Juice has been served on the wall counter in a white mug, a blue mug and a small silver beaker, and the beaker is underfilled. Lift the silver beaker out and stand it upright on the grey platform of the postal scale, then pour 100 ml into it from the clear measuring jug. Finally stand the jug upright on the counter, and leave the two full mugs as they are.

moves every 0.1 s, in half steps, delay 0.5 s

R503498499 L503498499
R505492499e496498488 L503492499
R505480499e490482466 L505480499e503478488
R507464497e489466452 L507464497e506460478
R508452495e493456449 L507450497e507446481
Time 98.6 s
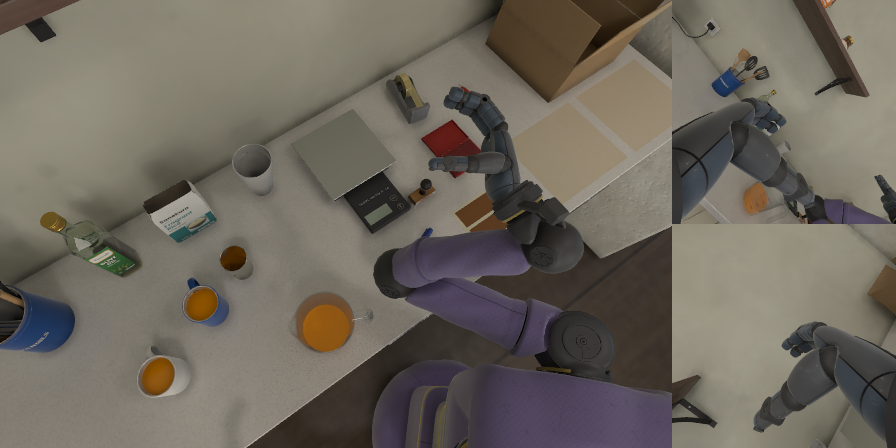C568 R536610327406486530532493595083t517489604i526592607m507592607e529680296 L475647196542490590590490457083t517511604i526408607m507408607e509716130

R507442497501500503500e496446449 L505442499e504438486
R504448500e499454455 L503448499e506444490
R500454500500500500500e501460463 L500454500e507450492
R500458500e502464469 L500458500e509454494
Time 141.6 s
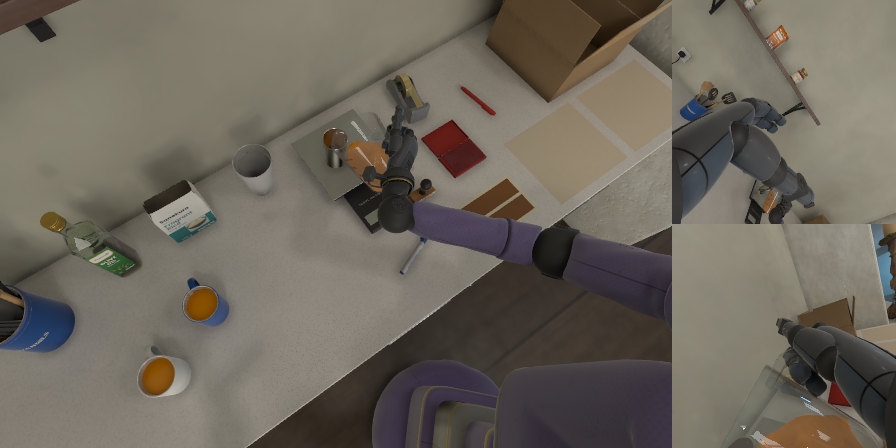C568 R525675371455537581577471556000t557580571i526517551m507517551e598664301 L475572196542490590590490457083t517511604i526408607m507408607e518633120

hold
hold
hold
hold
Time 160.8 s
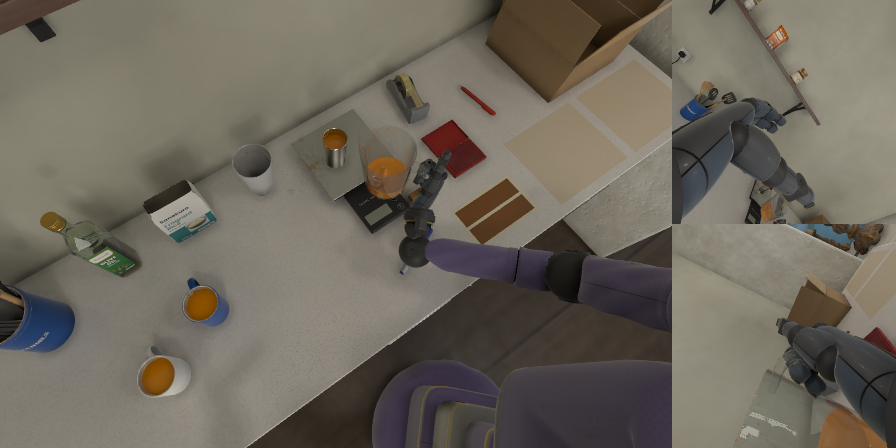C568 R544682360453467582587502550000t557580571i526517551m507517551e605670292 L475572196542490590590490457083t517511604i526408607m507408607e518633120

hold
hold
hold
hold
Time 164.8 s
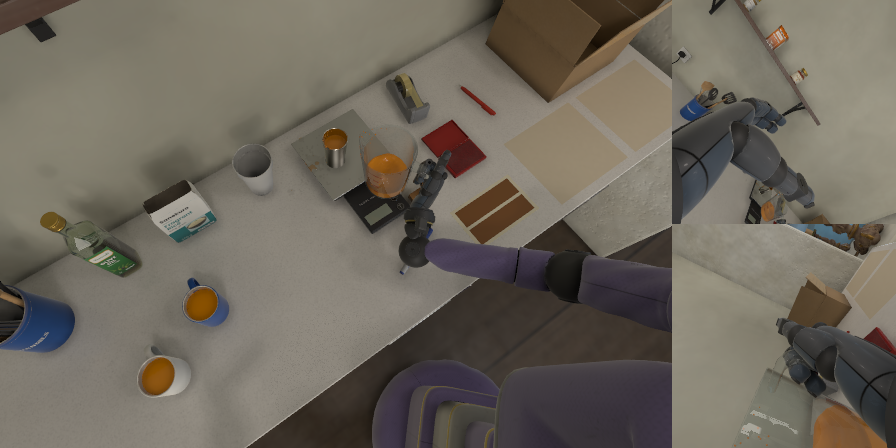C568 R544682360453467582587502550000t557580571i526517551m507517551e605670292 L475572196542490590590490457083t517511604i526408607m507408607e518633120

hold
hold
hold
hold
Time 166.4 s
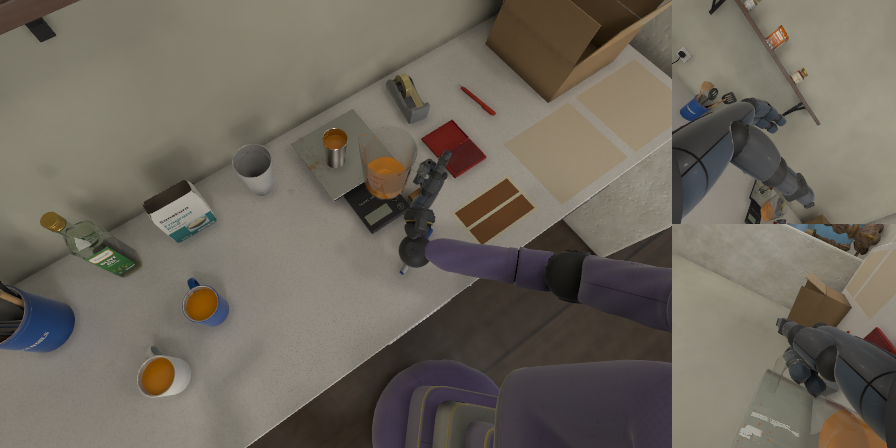C568 R544682360453467582587502550000t557580571i526517551m507517551e605670292 L475572196542490590590490457083t517511604i526408607m507408607e518633120

R495490501493498496500
R492488502491498492500
R490486505487498490500
R486484508485498486500
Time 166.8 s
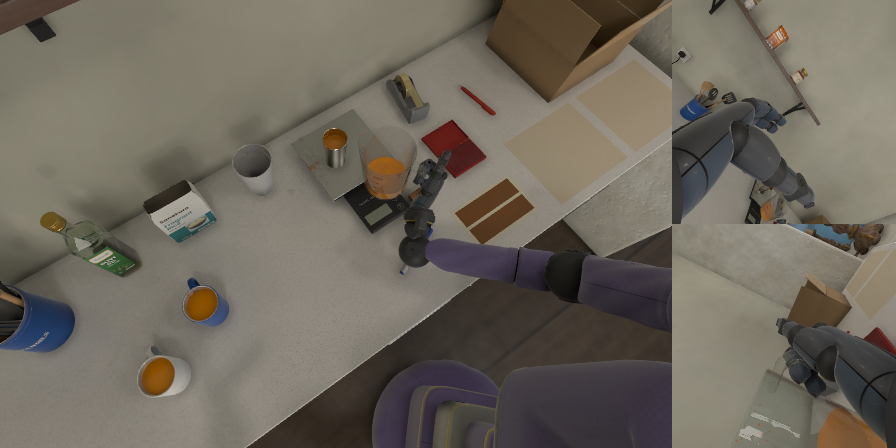C568 R543682360453468582587502550000t557580571i526517551m507517551e605670292 L475572196542490590590490457083t517511604i526408607m507408607e518633120

R483482509483498482500
R483480509482498480500
R483478509485498479500
R485478510486500477500e494492513
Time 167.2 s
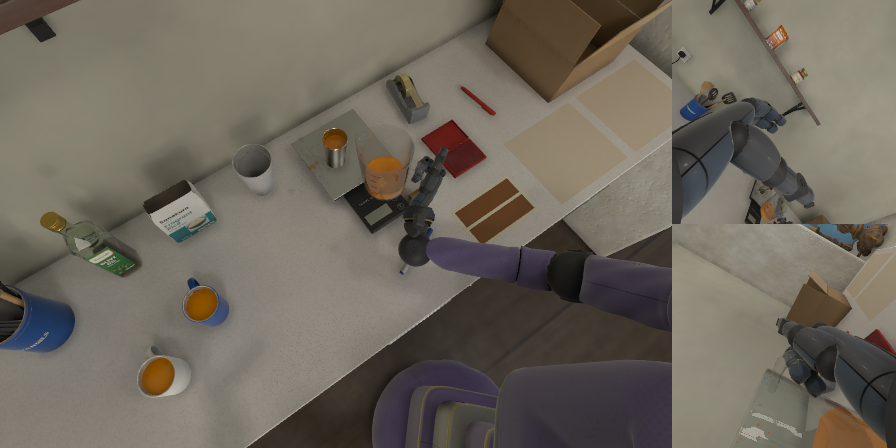C568 R541680361451477584586500551000t557580571i526517551m507517551e606670292 L475572196542490590590490457083t517511604i526408607m507408607e518633120

R483478509486500477500e489490514
R482480510487500476500e486492512
R481482512487500476500e479494511
R478482513488500477500e477492512
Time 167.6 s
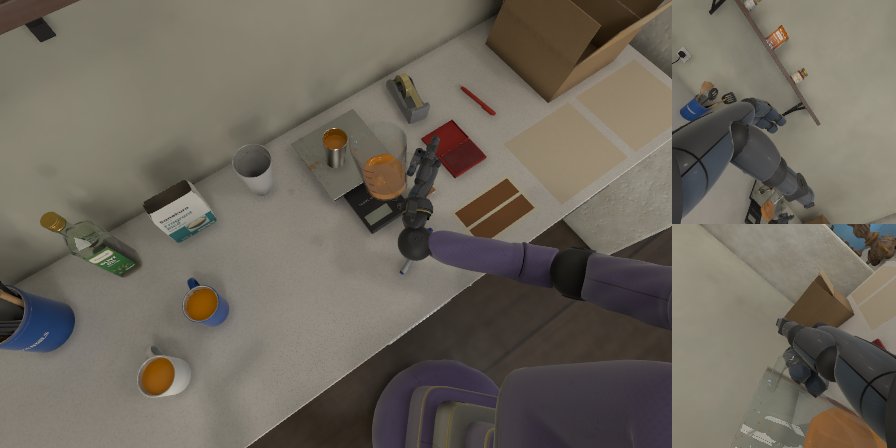C568 R537678363447495585585494552000t557580571i526517551m507517551e607670293 L475572196542490590590490457083t517511604i526408607m507408607e518633120

R479482511488500477500e474490512
R479486511487500478500
R482488510487500478500
R484488511489500479500
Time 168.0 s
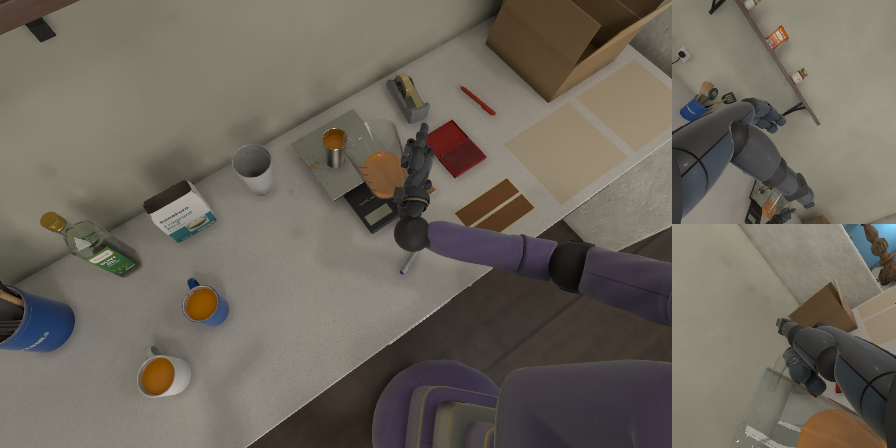C568 R533675366449514585583484553000t557580571i526517551m507517551e605668296 L475572196542490590590490457083t517511604i526408607m507408607e518633120

R488490509490500482500
R490490505489500484500
R492492505489500484500
R495492504489500484500
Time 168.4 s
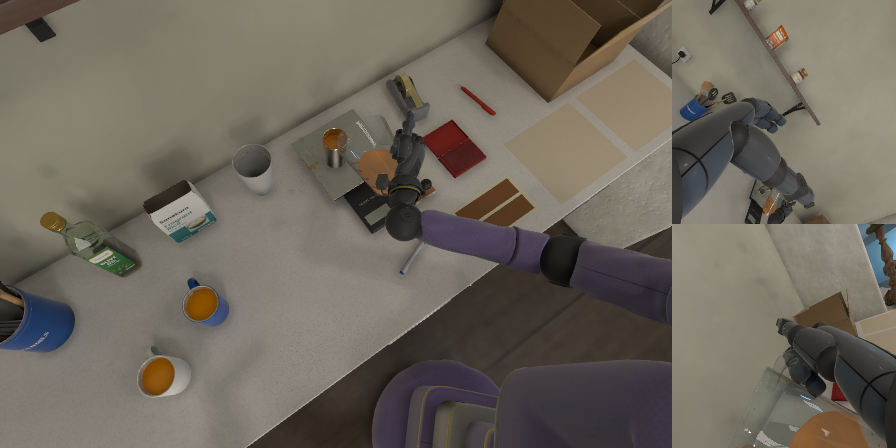C568 R528673369453530583580475555000t557580571i526517551m507517551e600666298 L475572196542490590590490457083t517511604i526408607m507408607e518633120

R498492503489500484500
R498490503489498484500
R498490503488500486500
R498490503489500487500
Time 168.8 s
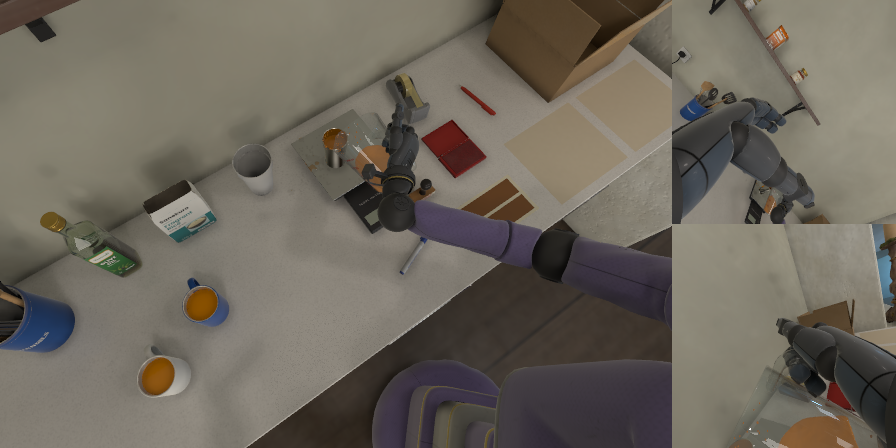C568 R525673371457543580576469557000t557580571i526517551m507517551e596664300 L475572196542490590590490457083t517511604i526408607m507408607e518633120

R498490503490500485500
R500492504490500485500
R499490502491500488500
R499490502492500490500
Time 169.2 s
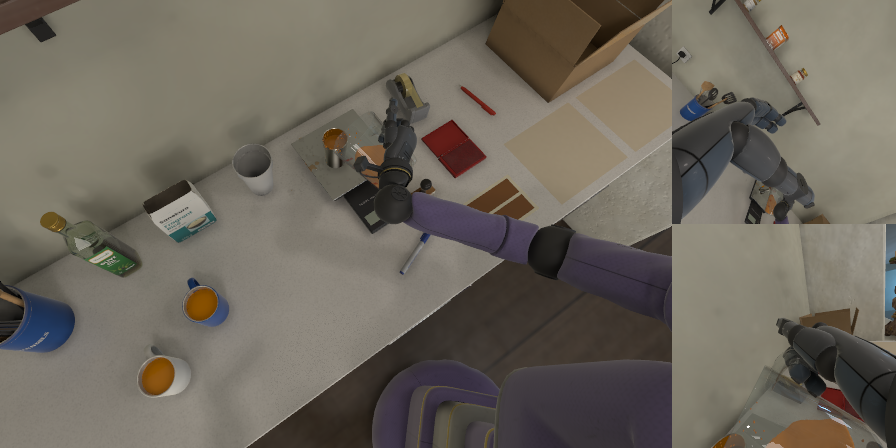C568 R524672372463554576572465560000t557580571i526517551m507517551e594663301 L475572196542490590590490457083t517511604i526408607m507408607e518633120

R500490500494500491500
R502492501495500492500
R500492500496500495500
R501494498497500498500
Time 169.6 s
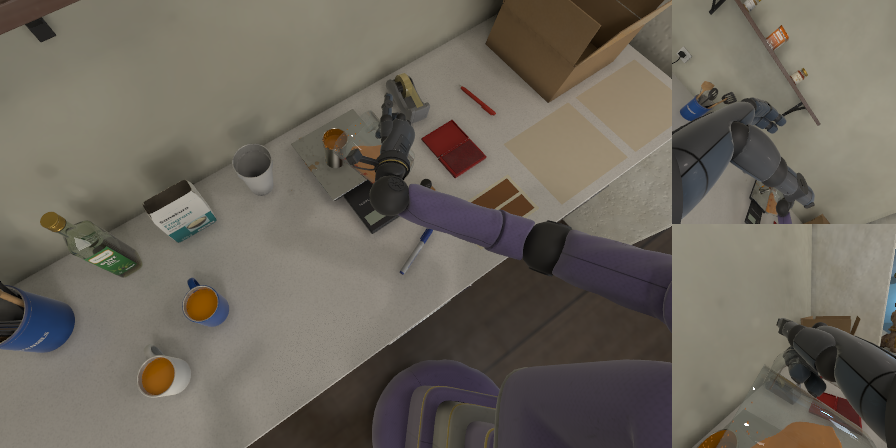C568 R523672374469562572568462563000t556580571i526517551m507517551e592661302 L475572196542490590590490457083t517511604i526408607m507408607e518633120

hold
R504496498498500499500
hold
R502494497
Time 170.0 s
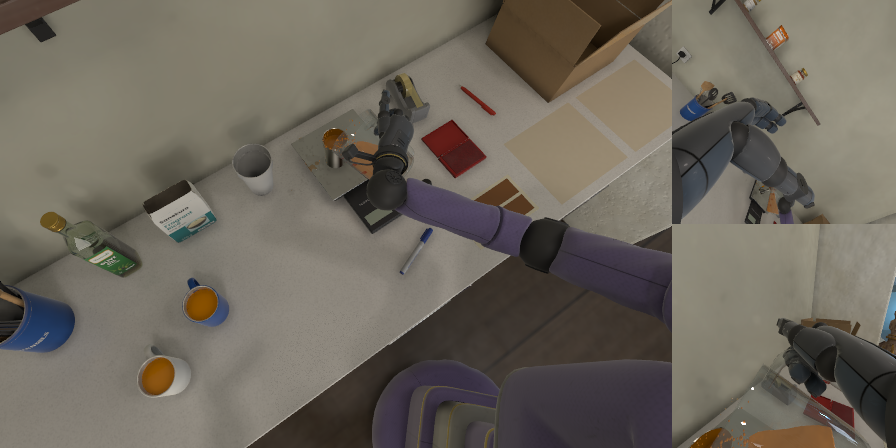C568 R523671374472567569566461564000t556580571i526517551m507517551e590660303 L475572196542490590590490457083t517511604i526408607m507408607e518633120

hold
hold
hold
hold
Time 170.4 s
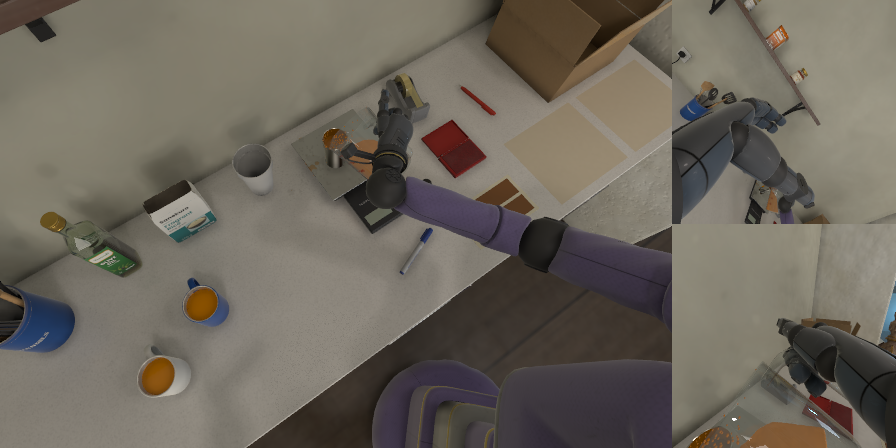C568 R523671374473567569565461564000t556580571i526517551m507517551e590660303 L475572196542490590590490457083t517511604i526408607m507408607e518633120

hold
hold
hold
hold
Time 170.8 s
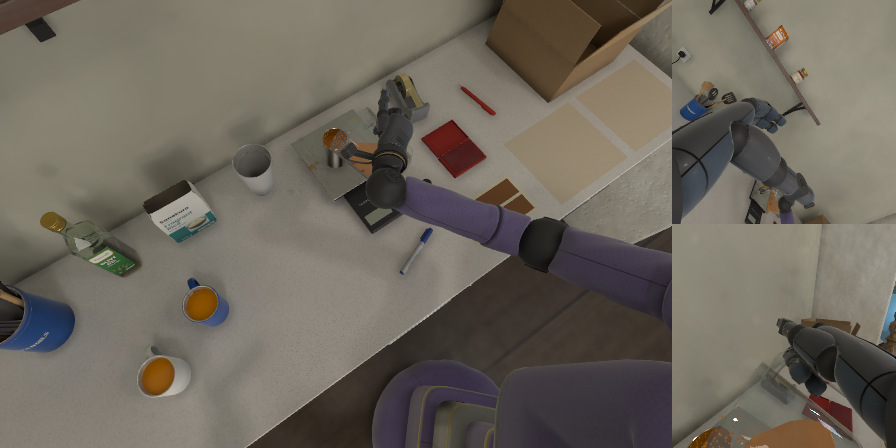C568 R523671374473567569566461564000t556580571i526517551m507517551e590660303 L475572196542490590590490457083t517511604i526408607m507408607e518633120

hold
hold
hold
hold
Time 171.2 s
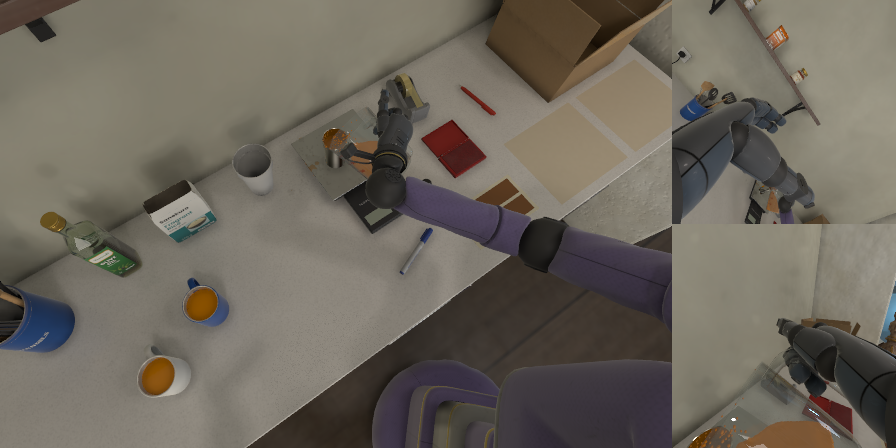C568 R523671374473567569566461564000t556580571i526517551m507517551e590660303 L475572196542490590590490457083t517511604i526408607m507408607e518633120

hold
hold
R501492498497500498500
R499490502494500494500
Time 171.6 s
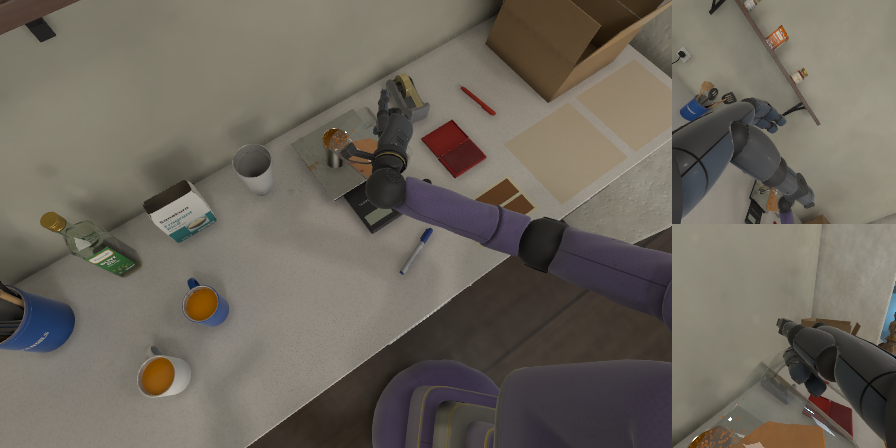C568 R523671374473567569566461564000t556580571i526517551m507517551e590660303 L475572196542490590590490457083t517511604i526408607m507408607e518633120

R496486502494500491500
R493482503491500488500e478482513
R491480504490500485500e475480515
R491482506490500485500
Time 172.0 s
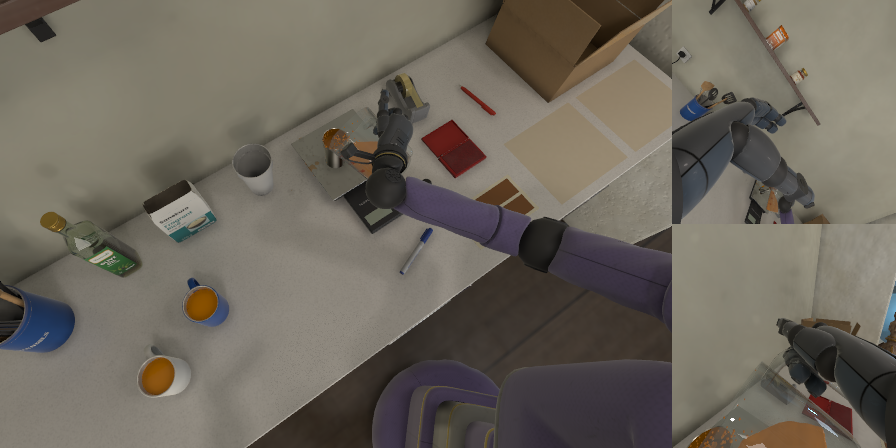C568 R523671374473568568565461565000t556580571i526517551m507517551e590660303 L475572196542490590590490457083t517511604i526408607m507408607e518633120

R493486503491500488500
R497486501494500494500
R501492498497500498500
R504494498498500499500
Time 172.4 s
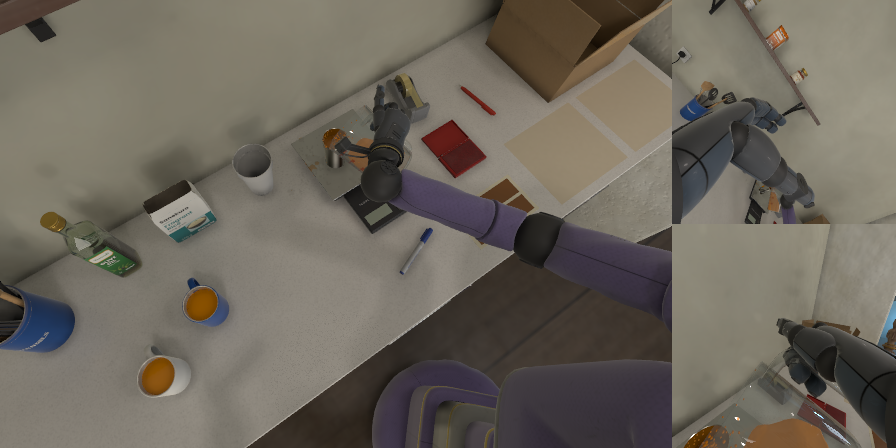C568 R521669376479574564562459567000t556580571i526517551m507517551e586657306 L475572196542490590590490457083t517511604i526408607m507408607e518633120

hold
R502494497
hold
hold
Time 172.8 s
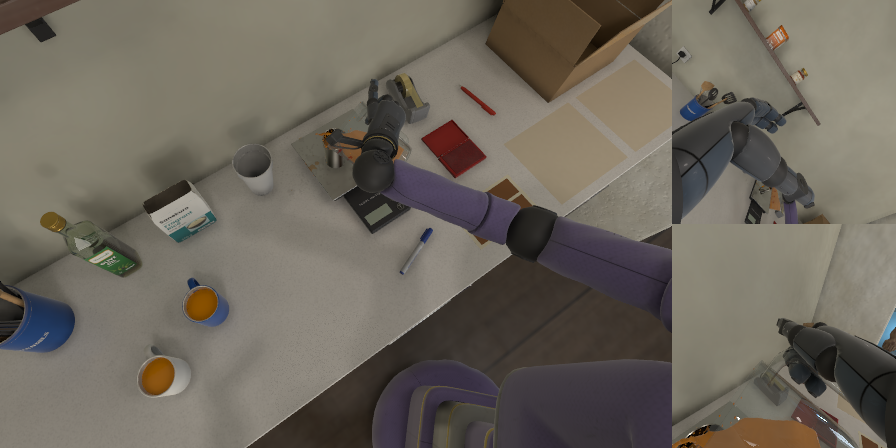C568 R520668376484577561559458569000t556580571i526517551m507517551e583655306 L475572196542490590590490457083t517511604i526408607m507408607e518633120

hold
R505494496501500503500
R506496494501500505500
R509496494505500508500
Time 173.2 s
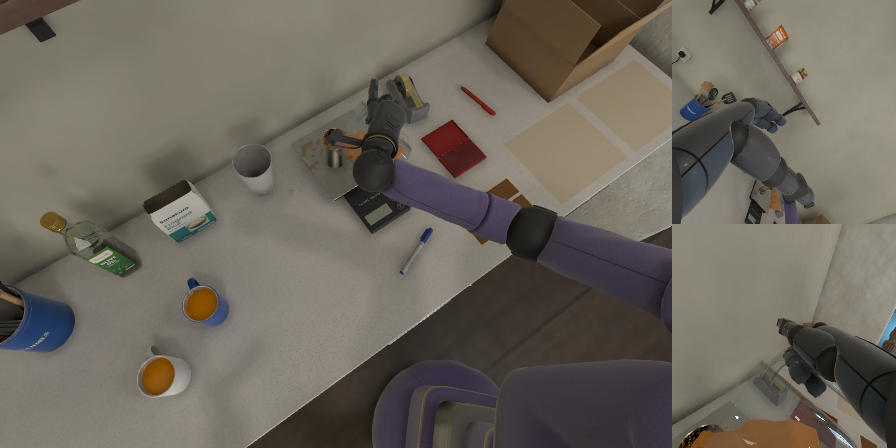C568 R520668376484578561559458569000t556580571i526517551m507517551e583655306 L475572196542490590590490457083t517511604i526408607m507408607e518633120

R512496491509500512500
R513498489511500516500
R513500489510500518500
R514500488511500521500
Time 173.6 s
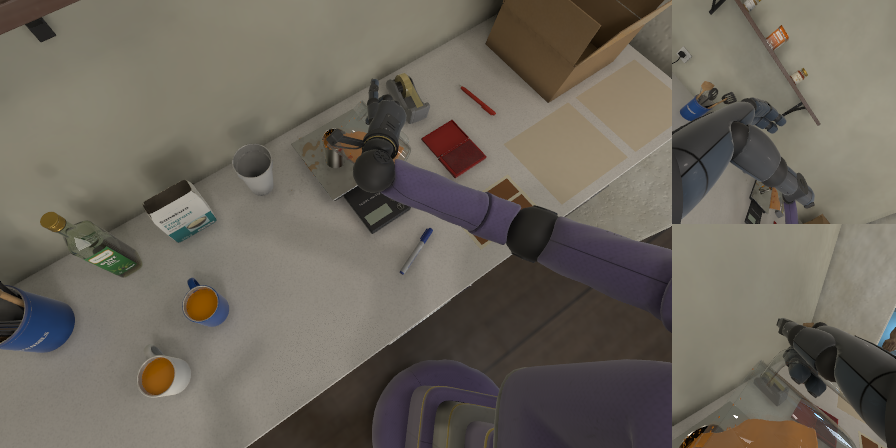C568 R520668376483577562560459568000t556580571i526517551m507517551e584656306 L475572196542490590590490457083t517511604i526408607m507408607e518633120

R517500487513500522500
R517502487514500520500
R516502489514500520500
R516502489514500520500
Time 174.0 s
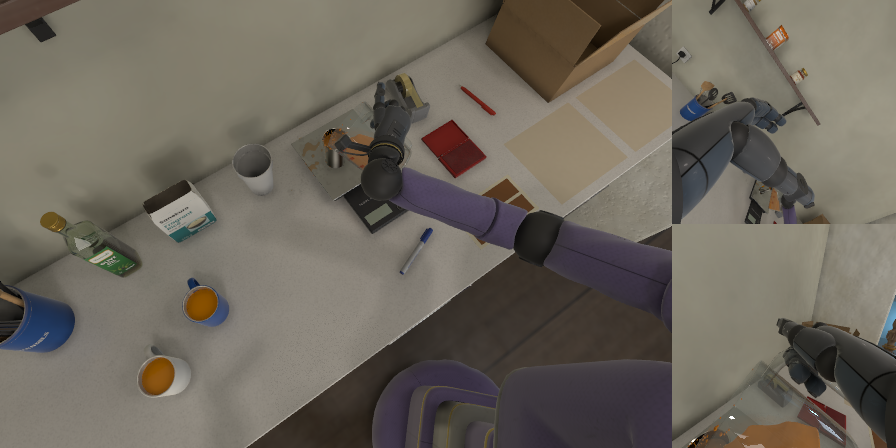C568 R522668375475569567564460565000t556580571i526517551m507517551e589659305 L475572196542490590590490457083t517511604i526408607m507408607e518633120

R517504487513500522500
R517504487513500522500
R518504485514500523500
R520504486514500523500e522506495
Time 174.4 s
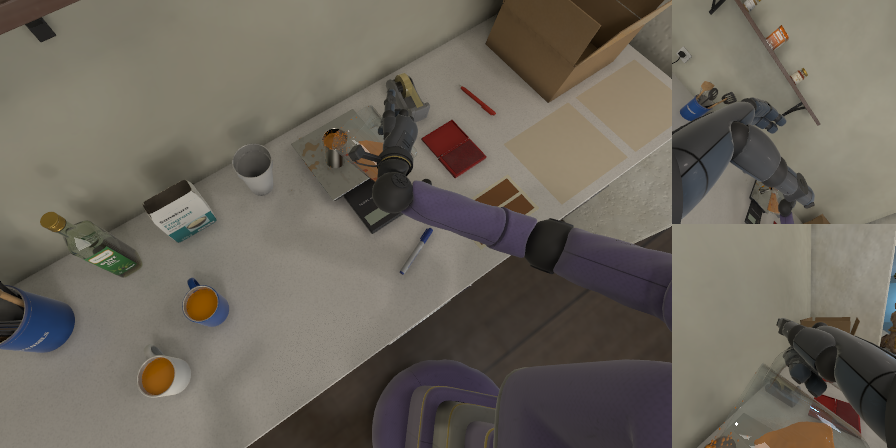C568 R525669373466559573569463562000t556580571i526517551m507517551e593662303 L475572196542490590590490457083t517511604i526408607m507408607e518633120

R520504486514500523500
R520504486514500523500
R521506485514500523500
R524504484514500523500
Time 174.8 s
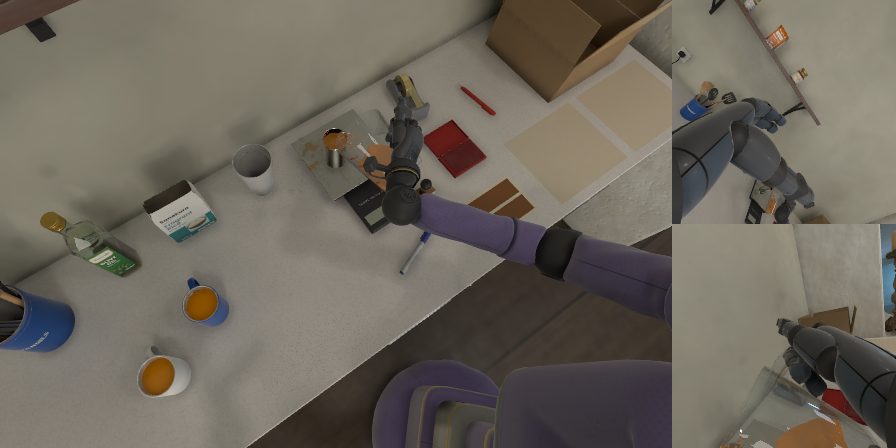C568 R528670371457543580576469558000t557580571i526517551m507517551e600665300 L475572196542490590590490457083t517511604i526408607m507408607e518633120

R522504483514500523500
R524508484515500525500
R524510484515500525500
R524512484516500524500
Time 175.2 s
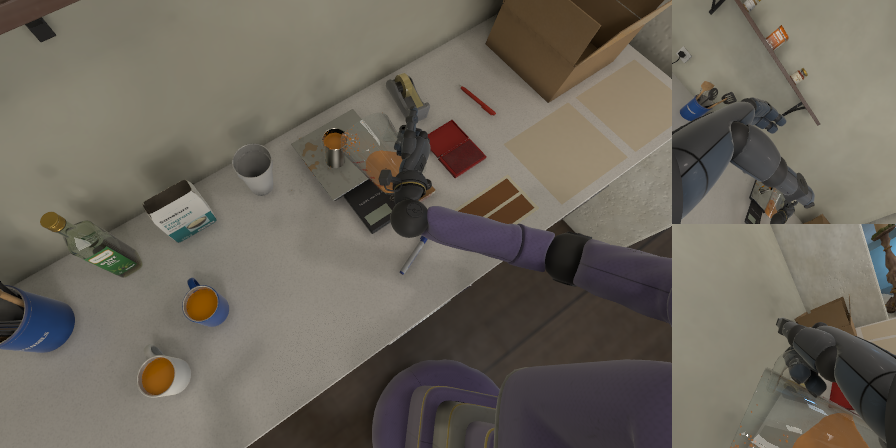C568 R532672368451526583580475555000t557580571i526517551m507517551e605667298 L475572196542490590590490457083t517511604i526408607m507408607e518633120

R521514485516502524500
R521514485513502524500
R520514486513500524500
R519516488514500523500
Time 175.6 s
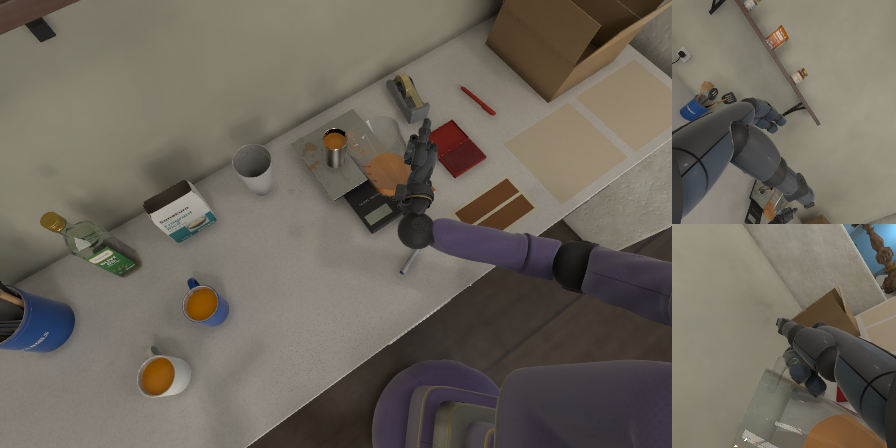C568 R536674365448507585584484552000t557580571i526517551m507517551e608669295 L475572196542490590590490457083t517511604i526408607m507408607e518633120

R515518490514500523500
R511514493513500522500
R511510493510500518500
R509506494506500513500
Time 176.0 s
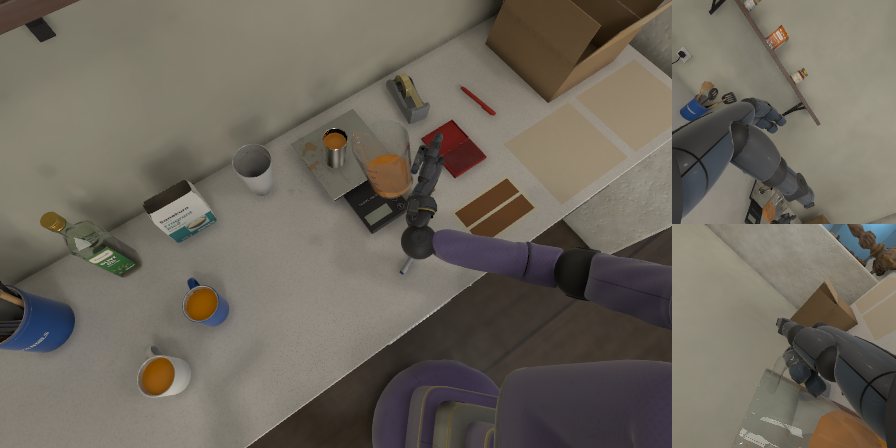C568 R541677362449488585586492550000t557580571i526517551m507517551e609670292 L475572196542490590590490457083t517511604i526408607m507408607e518633120

R505504496505500508500
R504500498
R504496498501500503500
hold
